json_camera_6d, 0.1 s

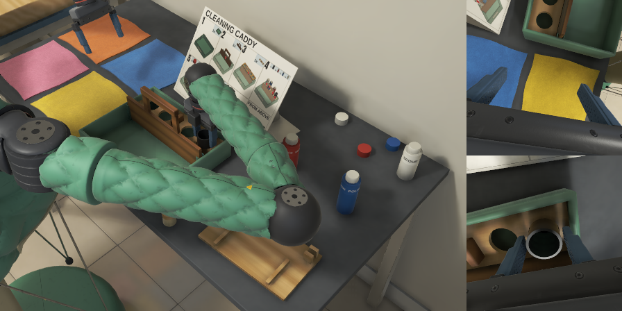R -82 -53 1496, 1 69 72, 71 51 -49, 56. L -394 -348 1581, 30 83 47, -68 53 -50, 110. Base. Camera 1929, 0 -69 -72
{"right": {"position": [-0.082, -0.053, 1.496], "rotation": [0.706, -0.515, 0.486, 0.708, 0.508, -0.491], "gripper": 0.056}, "left": {"position": [-0.394, -0.348, 1.581], "rotation": [0.667, 0.175, -0.724, -0.684, 0.530, -0.502], "gripper": 0.110}, "base": [0.000, 0.000, 0.000]}

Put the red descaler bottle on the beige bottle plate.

{"right": {"position": [-0.081, -0.062, 1.487], "rotation": [0.706, -0.515, 0.486, 0.708, 0.508, -0.491], "gripper": 0.056}, "left": {"position": [-0.393, -0.348, 1.581], "rotation": [0.667, 0.175, -0.724, -0.684, 0.529, -0.502], "gripper": 0.110}, "base": [0.000, 0.000, 0.000]}
